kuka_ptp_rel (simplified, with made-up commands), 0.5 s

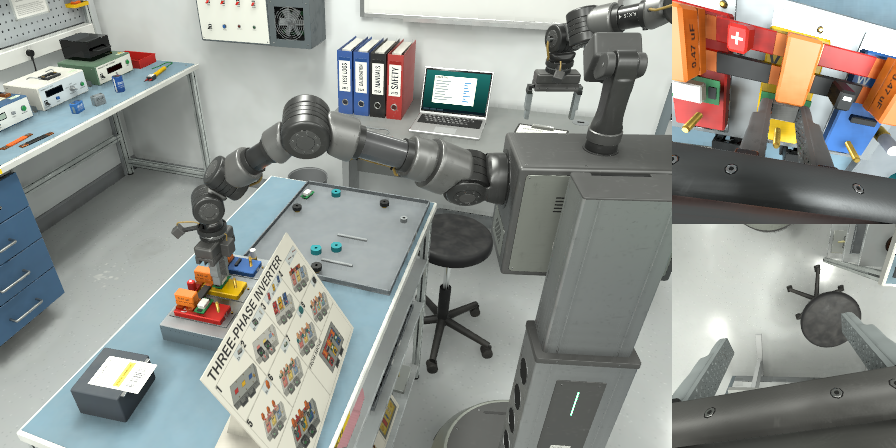R joints 154 -7 -134 95 -28 59 -160, 456 -2 348, 0 0 -100, 0 100 0, 110. L joints 26 121 -100 74 -24 42 -34, -7 840 99, -1 0 -100, 98 -20 -1, 25. Torso joints 716. Base. Camera -999 424 928, 83 10 -55, 10 -99 -3

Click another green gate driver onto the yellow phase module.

R: PTP_REL {A1 0.00, A2 -0.62, A3 0.22, A4 -0.64, A5 -0.10, A6 0.43, A7 0.23}
L: PTP_REL {A1 1.54, A2 -2.17, A3 -2.04, A4 -1.70, A5 0.97, A6 -0.43, A7 -0.23}
L: GRIP(0.0)
